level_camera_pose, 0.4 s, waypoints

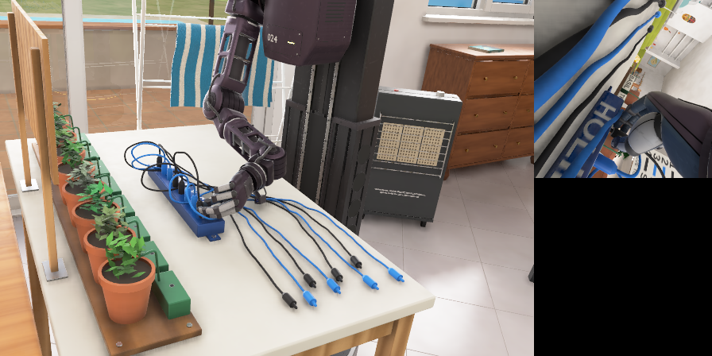R -85 489 932, -93 29 -24, 24 -3 -97, 10, tips 10 28 105, 20 50 106, 5 51 106, -8 34 51, -18 34 46. Base. Camera 536, 4 40 92, 100 -9 0
R479622483407529476524497403010t500500500i500500500m500500500r500500500l500500500 B500500500

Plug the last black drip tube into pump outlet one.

R479623483407529476524497403000t503504499i500497499m500497498r499500503l500499503 B500499500
